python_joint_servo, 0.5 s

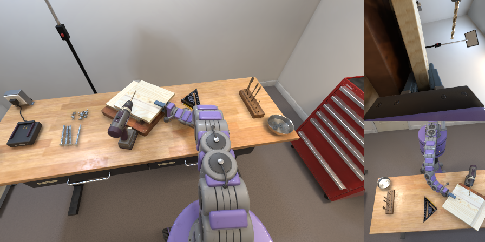R joints 18 30 1 15 -62 -25 114, 804 -4 978, 78 63 0, 0 1 100, 23. Torso joints 190. Base. Camera 48 112 1734, 59 -22 -78, -35 -94 0
arm.servo_j([0.306, 0.523, 0.025, 0.270, -1.086, -0.442, 1.995])
arm.gripper.move(0.023)
torso.move(0.190)
base.move(0.000, 0.000, 0.000)

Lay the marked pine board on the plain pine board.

arm.servo_j([0.302, 0.532, 0.028, 0.269, -1.073, -0.452, 1.974])
arm.gripper.move(0.000)
